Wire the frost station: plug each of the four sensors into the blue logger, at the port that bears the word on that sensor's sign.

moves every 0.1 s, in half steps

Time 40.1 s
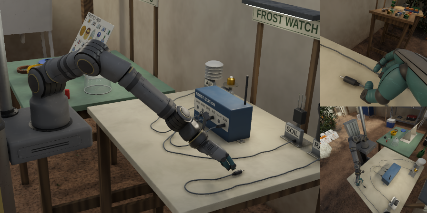C522 R552668552549582530553500415014t514521590i514558592m505537562e449588570

hold
hold
hold
hold
R511510509
R523520516500498500500
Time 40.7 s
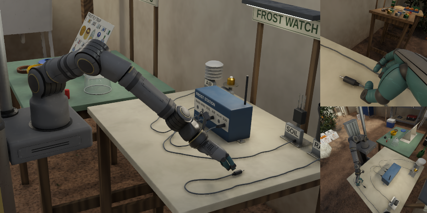C522 R552668552548582530553500415014t514521590i514558592m505537562e450588570

R534534526
R540540527500496500500
R536542524
R529540518
R521534513
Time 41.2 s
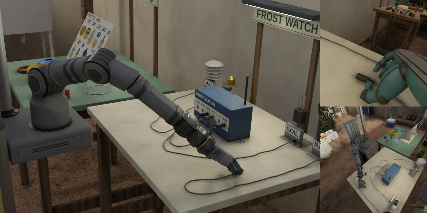C522 R558675557548582532555500416014t514521590i514558592m505537562e455596572

R513526509
hold
hold
R502500500
hold
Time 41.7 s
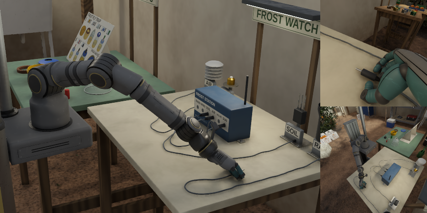C522 R560679558548582532555500416014t514521590i514558592m505537562e457599573

hold
Rm500500501
hold
Rt500503500i500496500
R500502500t500504500i500495500
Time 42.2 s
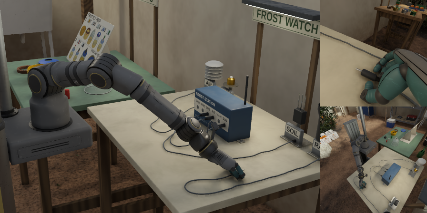C522 R561679558548582532555500416013t514521590i514558592m505537563e457599573

hold
Rt500503500i500495500
Ri500495500
R500500502t500502500i500495500
Rt500502500i500495500
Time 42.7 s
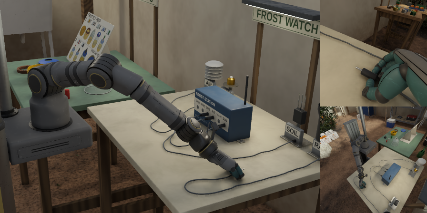C522 R561680558548582531555500416005t514526590i515551592m505537563e457599573

Rt500503501
R500498502t500499500i500499499
R500494502t501501499i501497498m500500499
R500484502t501504497i501495496m500500497
R498468504i501495498
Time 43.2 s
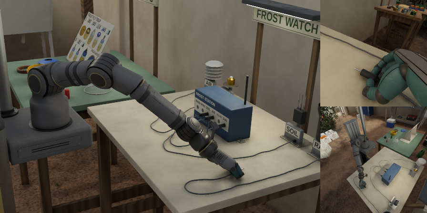C522 R561679558548582532555500416004t515526590i515548591m505537562e457599573

R495454512t500503499i500497499m500500497
R486440527m500500497
R475432548502502502500e473432512
R461428571506504506500m500500497
R450432592509506507500
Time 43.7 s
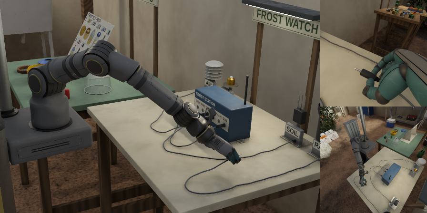C522 R558669563548582532554501416003t515527590i515548592m505537558e453588575

R443442606511506509500
R440454615511506509500t501504498i501496498m500500499
R440464619511506509500i501495498m500501498
R438470621511506511500t500505498
R441476623511504511500t500505498i501494497m500501498
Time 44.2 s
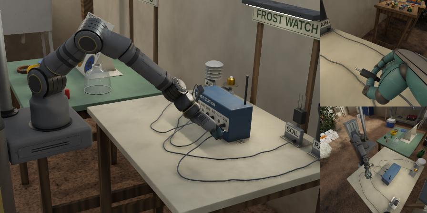C522 R547659584545582535550509414003t515527590i515548592m505537555e446573584

R441482623511504511500t500506498e473462536
R441486625511504509500m500500499e478470536
R441492625511506509500t501506498i501494497m500500499
R443496626511506509500t501505498
R447500626511506509500t501503499i501496499
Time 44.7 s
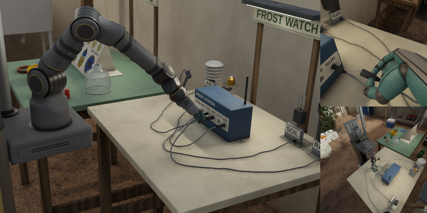C522 R535655608541582540546519413003t514527590i515548592m505538553e442567591

R449504626511506509500i501497499m500500501
R453508628511506511500m500499502
R457514627511506511500
R463522627509506509500i500496498
R473532624506504506500
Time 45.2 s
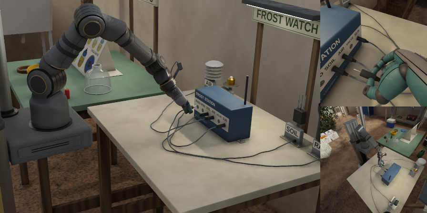C522 R525657636537582544540529413003t515527590i516548592m505537555e444567599

R486538615504502504500
R503542598
R517540575
R524532548
R524524528
